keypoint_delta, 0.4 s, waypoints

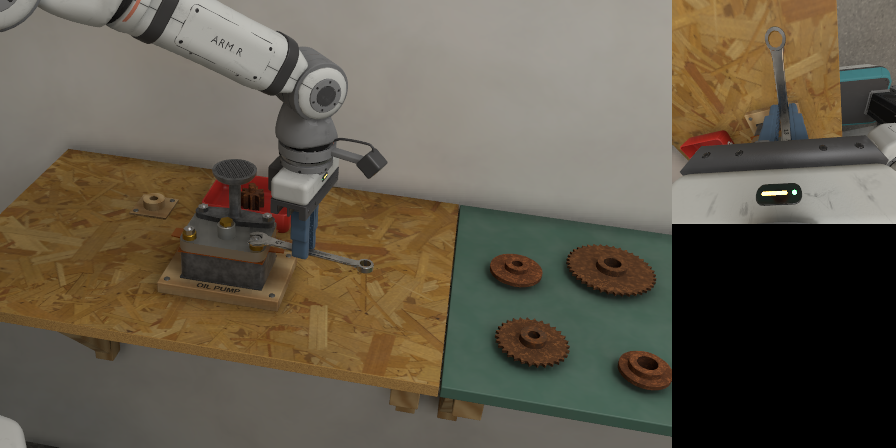R -8 584 876, 1 100 1, -35 1 -94, 13. Camera 685, 3 53 85, 100 -6 0

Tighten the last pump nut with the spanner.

R482500474501501480497500512
